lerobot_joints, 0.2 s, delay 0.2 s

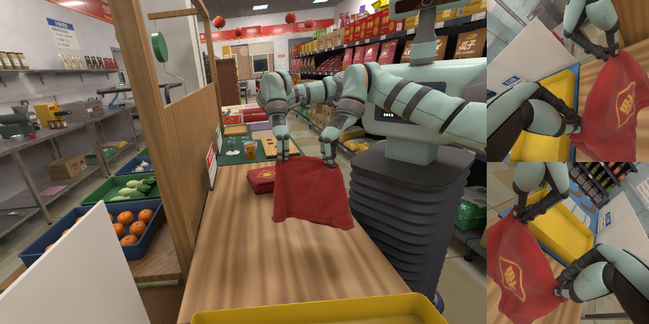R joints 74 54 -49 99 105 -86 39, 523 -115 1099, -5 -3 -100, 70 71 -6, 0, tips 13 31 105, 18 43 106, 3 43 106. L joints 79 27 -50 105 99 -136 130, 472 -7 1099, -5 -3 -100, -100 -3 5, 0, tips 13 -32 106, 19 -42 105, 2 -39 106. Torso joints 297. Base. Camera 941 312 1333, -51 -77 -37, -81 58 -10
{"right_j1.pos": 73.8, "right_j2.pos": 53.7, "right_j3.pos": -48.9, "right_j4.pos": 99.3, "right_j5.pos": 105.1, "right_j6.pos": -86.4, "right_j7.pos": 38.6, "right_grip.pos": 0, "right_thumb_x.pos": 13.0, "right_thumb_y.pos": 30.9, "right_thumb_z.pos": 105.3, "right_index_x.pos": 18.3, "right_index_y.pos": 42.8, "right_index_z.pos": 105.5, "right_middle_x.pos": 3.0, "right_middle_y.pos": 42.7, "right_middle_z.pos": 105.7, "left_j1.pos": 78.9, "left_j2.pos": 27.1, "left_j3.pos": -50.4, "left_j4.pos": 105.4, "left_j5.pos": 98.9, "left_j6.pos": -136.3, "left_j7.pos": 130.4, "left_grip.pos": 0, "left_thumb_x.pos": 12.6, "left_thumb_y.pos": -32.1, "left_thumb_z.pos": 105.9, "left_index_x.pos": 18.9, "left_index_y.pos": -41.7, "left_index_z.pos": 105.4, "left_middle_x.pos": 1.8, "left_middle_y.pos": -39.3, "left_middle_z.pos": 106.0, "t1.pos": 297.2, "forward.pos": 0.0, "left.pos": 0.0, "turn_left.pos": 0.0}

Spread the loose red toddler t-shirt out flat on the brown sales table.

{"right_j1.pos": 75.3, "right_j2.pos": 57.7, "right_j3.pos": -50.6, "right_j4.pos": 107.6, "right_j5.pos": 105.1, "right_j6.pos": -88.1, "right_j7.pos": 50.6, "right_grip.pos": 0, "right_thumb_x.pos": 15.4, "right_thumb_y.pos": 55.2, "right_thumb_z.pos": 95.2, "right_index_x.pos": 16.1, "right_index_y.pos": 27.3, "right_index_z.pos": 98.4, "right_middle_x.pos": 3.9, "right_middle_y.pos": 35.0, "right_middle_z.pos": 101.7, "left_j1.pos": 79.0, "left_j2.pos": 29.3, "left_j3.pos": -49.2, "left_j4.pos": 109.7, "left_j5.pos": 103.2, "left_j6.pos": -135.6, "left_j7.pos": 128.1, "left_grip.pos": 0, "left_thumb_x.pos": 15.6, "left_thumb_y.pos": -58.6, "left_thumb_z.pos": 94.9, "left_index_x.pos": 15.7, "left_index_y.pos": -27.2, "left_index_z.pos": 98.9, "left_middle_x.pos": 4.2, "left_middle_y.pos": -31.6, "left_middle_z.pos": 101.5, "t1.pos": 297.2, "forward.pos": 0.0, "left.pos": -0.1, "turn_left.pos": 0.0}
